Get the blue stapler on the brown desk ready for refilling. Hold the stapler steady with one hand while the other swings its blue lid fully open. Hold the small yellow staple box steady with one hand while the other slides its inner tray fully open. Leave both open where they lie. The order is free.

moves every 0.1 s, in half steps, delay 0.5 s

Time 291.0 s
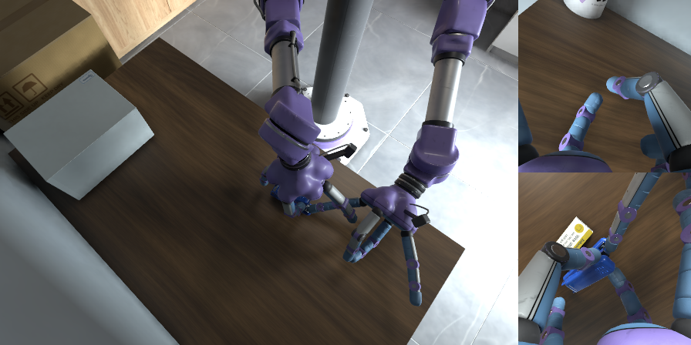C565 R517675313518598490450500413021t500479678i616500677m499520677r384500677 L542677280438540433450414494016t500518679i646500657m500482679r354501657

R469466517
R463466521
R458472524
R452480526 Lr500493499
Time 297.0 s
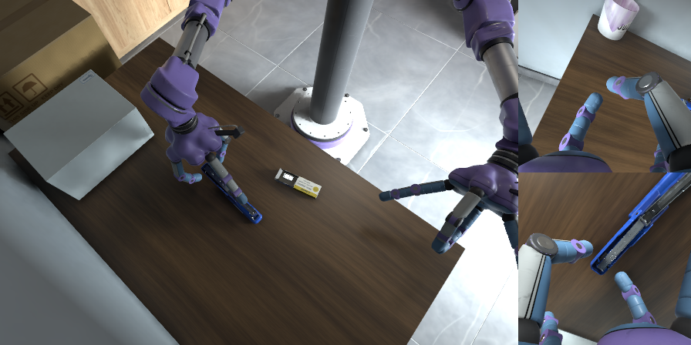C565 R457679338508599491427500431052t500464679i644500659m500536679r358500661 L580656281440540431448415497016t500518679i646500657m500482679r354500657

R601502481504484506500r496500496
R598506482504484506500r498500498
R598508482503486503500
R598510482503486503500
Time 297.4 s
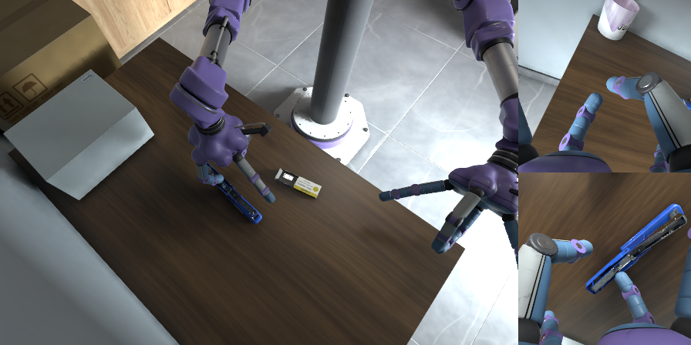C565 R476676335506600494434500425052t500464679i643500660m500536679r357500661 L580656281440540431448415497016t500518679i646500657m500482679r354500657

R598514484503486503500
R588518487503486503500
R572522489503488503500
R544518492
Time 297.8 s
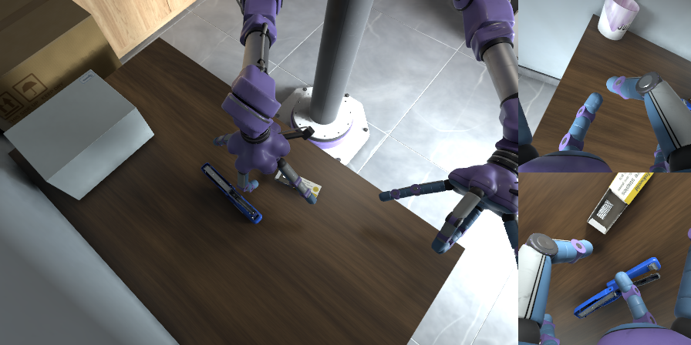C565 R497677331503600497443500418052t500464679i643500660m500536679r354500657 L580656281440540431448415497016t500518679i646500657m500482679r354500657

R519512495497498501500
R504508500
hold
hold
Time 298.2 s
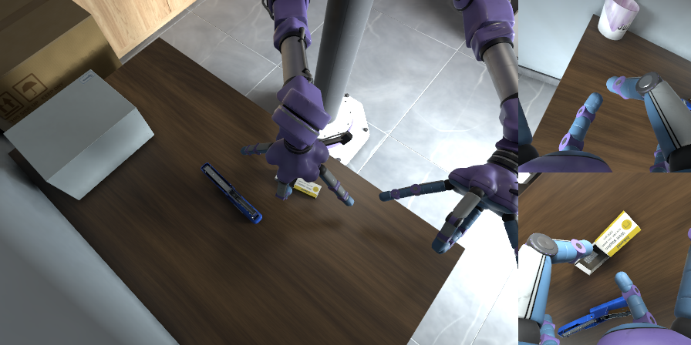C565 R515681328501600501452501412052t500464679i643500660m500536679r354500657 L580656281440540431448415497016t500518679i646500657m500482679r354500657

hold
R500510500
R500518500502498501500t500504500i503500497m500496500
R498520499t500503499i502500498m500495498r502500501
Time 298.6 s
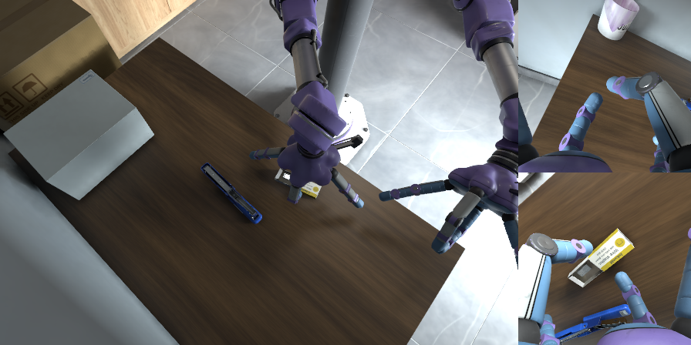C565 R518683328500600500453500412052t500464679i643500660m500536679r354500657 L580656281440540431448415497016t500518679i646500657m500482679r354500657

R498516499500500500500t500503500i503500497m500496500r501500500
R500512500t500502499i502500498m500496499r501500501
R502508501t500499501i503500497m500502501r498500499
Rt500503499m500497499r500500501
Rt500499501i504500496m500501501r499500500
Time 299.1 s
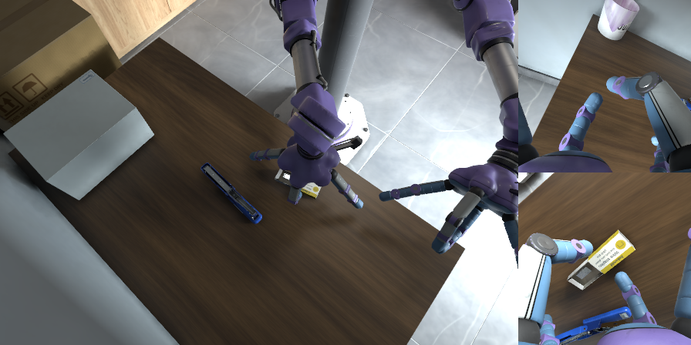C565 R518685328500600500453500411049t500466679i643500660m500534679r354500657 L580656281440540431448415497016t500518679i646500657m500482679r354500657

Rt500502499i503500497m500496499r501500501
Rt500503501i504500496m500497501r500500499
Rt500504500m500496500
Rt500504501i505500495m500496501r499500499
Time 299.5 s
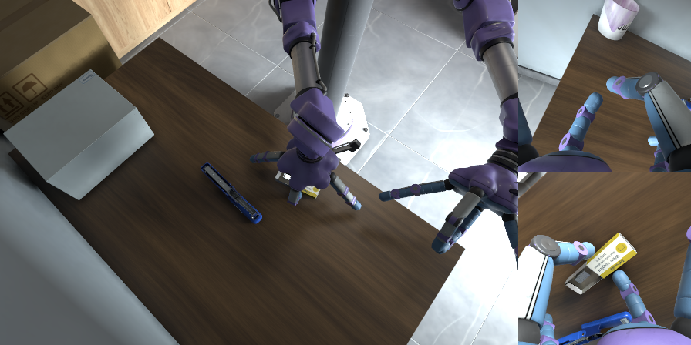C565 R518687328500600500453500412044t500467679i642500661m500531678r354500657 L580656281440540431448415497016t500518679i646500657m500482679r354500657

Rt500505500m500495500
Rt500505500
Rt500502499i505500496m500497498r497500497
Rt500504497i503500498m500492496r501500500
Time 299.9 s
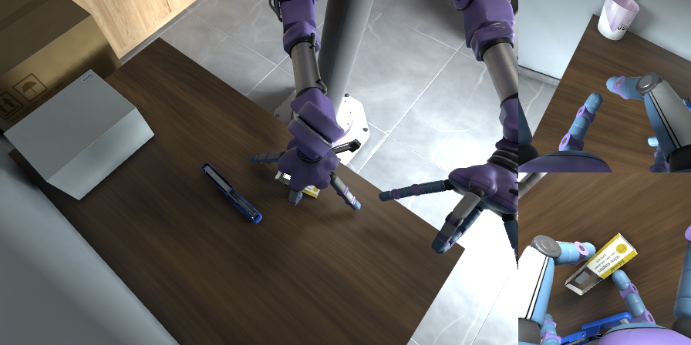C565 R518687328500600500453500412039t500470679i641500662m500529679r356500659 L580656281440540431448415497016t500518679i646500657m500482679r354500657

Rt500507495i498500502m500488493r505500504
Ri492500506m500489494r508500506
Rt500508497m500489495r506500505
Rt500508497i492500506r504500503
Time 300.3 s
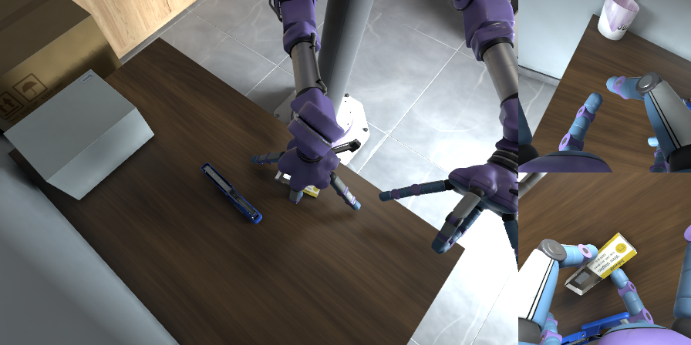C565 R518687328500600500453500412032t500474680i640500662m500526680r356500660 L580656281440540431448415497016t500518679i646500657m500482679r354500657

Ri492500505r502500501
Ri492500505
Ri493500505r502500501
R498498499i492500504r505500503
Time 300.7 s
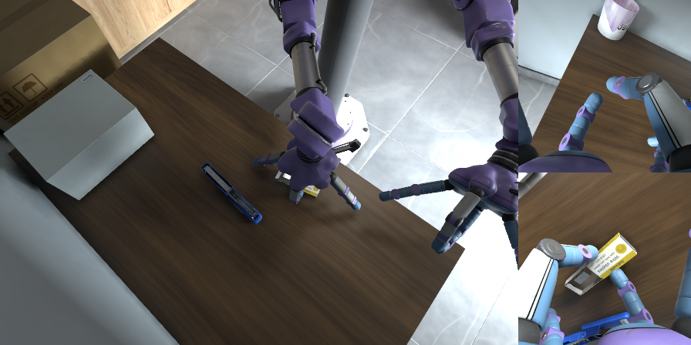C565 R518687328500600500453500412031t500474678i638500665m500524678r367500668 L580656281440540431448415497016t500518679i646500657m500482679r354500657

R488496502500502500500i495500503r506500503
R477492503500508500500i499500500
R449492509500516500500i497500501r504500502
R424492512500522500500i497500501r505500503
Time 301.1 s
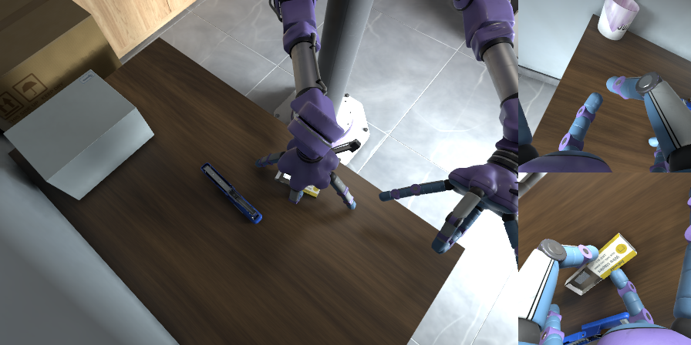C565 R518687328500600500453500412030t500475678i628500671m500525678r370500670 L580656281440540431448415497016t500518679i646500657m500482679r354500657

R410498514500524500500
R410502514501524498500i496500502r504500502
R423506513501522498500
R440508510500518500500
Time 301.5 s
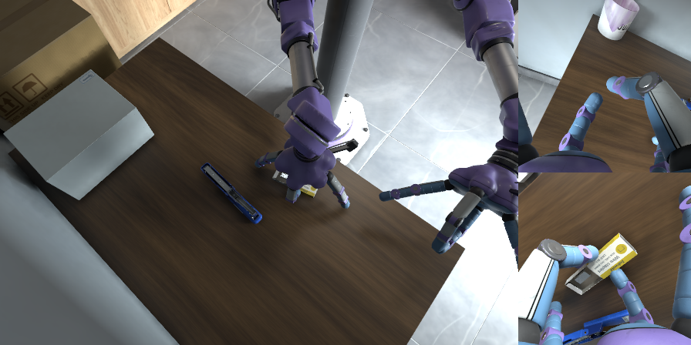C565 R514686328500600500450500414030t500475678i623500674m500525678r377500674 L580656281440540431448415497016t500518679i646500657m500482679r354500657

R465508505502510501500
R484506502502504501500t500505497i499500500m500491496r501500500
Rt500502499m500497499r501500500
Rt500499500i501500500m500501500r499500500
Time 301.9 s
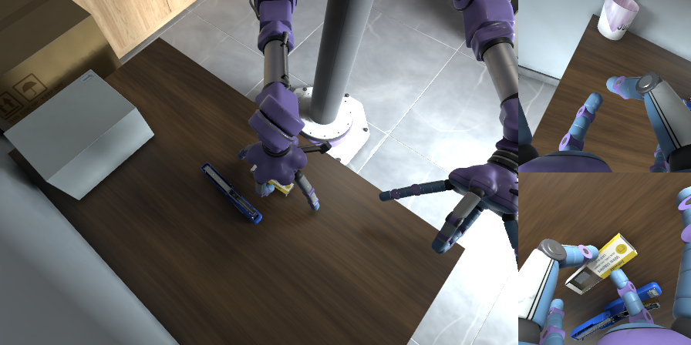C565 R496686331501600500435500424030t500475678i619500676m500525678r381500676 L580656281440540431448415497016t500518679i646500657m500482679r354500657

Rt500497500m500503500r499500500
Rt500495500i501500500m500505500
Rt500494500i514500492m500506500r487500492
Rt500496500i516500490r480500487
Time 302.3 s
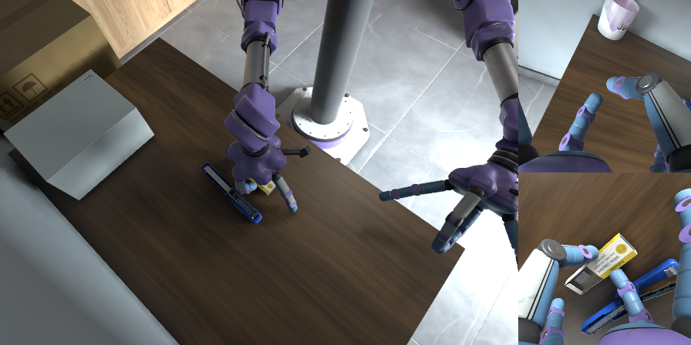C565 R489687332501600501430501428031t500474678i616500677m500525678r383500677 L580656281440540431448415497016t500518679i646500657m500482679r354500657

Ri517500490m500502500r480500487
Ri515500489r485500489
Ri512500490r490500492
Ri506500495
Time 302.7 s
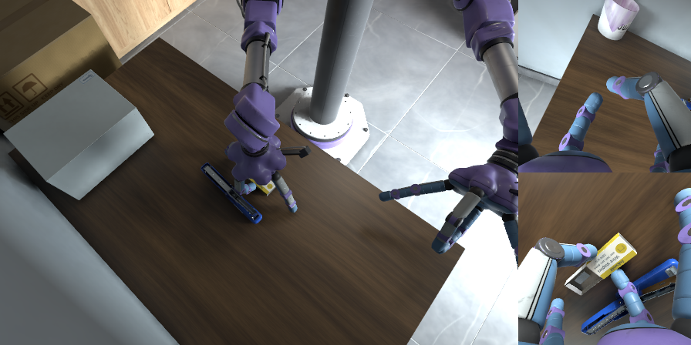C565 R489687332500600501430501428039t500470679i618500677m500529679r381500676 L580656281440540431448415497016t500518679i646500657m500482679r354500657

hold
Ri505500496
R500496500i505500496r499500499
R499476502497500501500
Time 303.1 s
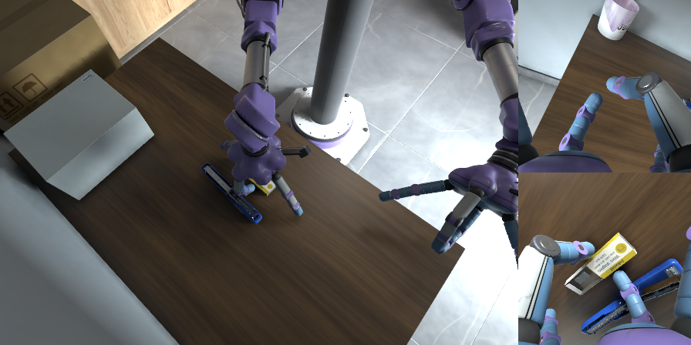C565 R489687332500600501430501428045t500467679i639500664m500532679r359500662 L580656281440540431448415497016t500518679i646500657m500482679r354500657

R498452504496500500500
R496430509491500501500
R491418516485500500500
R488412523478500500500
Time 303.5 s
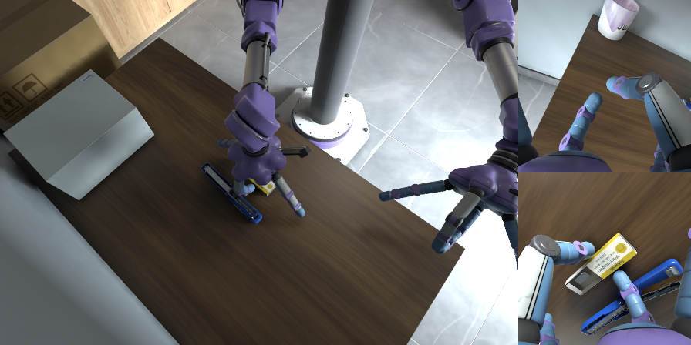C565 R489687332500600501430501428045t500467679i643500660m500532679r355500658 L580656281440540431448415497016t500518679i646500657m500482679r354500657

R488414528476500501500
R488420530474500500500
R488430530472500499500
R487444527474500500500
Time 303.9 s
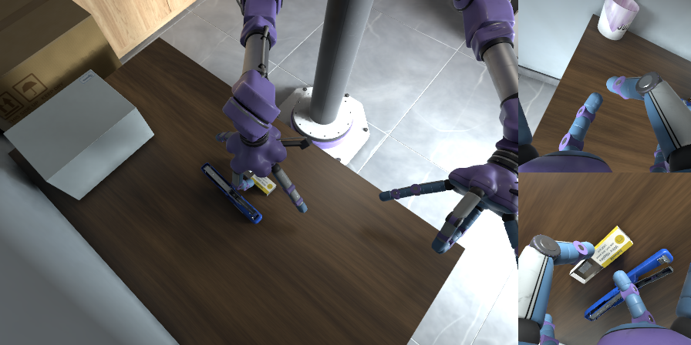C565 R489676334500600495430496429045t500467679i646500658m500532679r354500658 L580656281439540431448415497016t500518679i646500657m500482679r354500657

R491458522478500500500
R495476513487500499500
hold
L500502500
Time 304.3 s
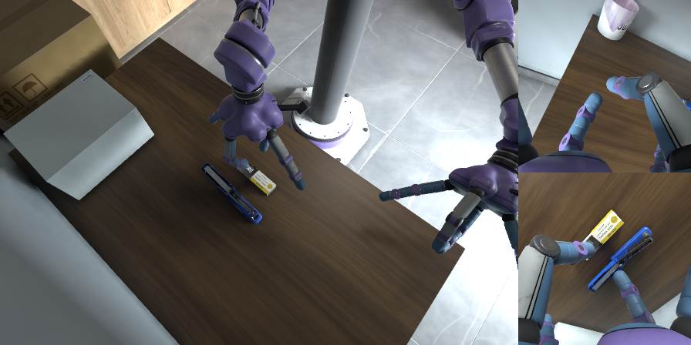C565 R486657339499597475430482431045t500467679i646500658m500532679r354500658 L580656281439540431448415497016t500518679i646500657m500482679r354500657

hold
hold
hold
hold
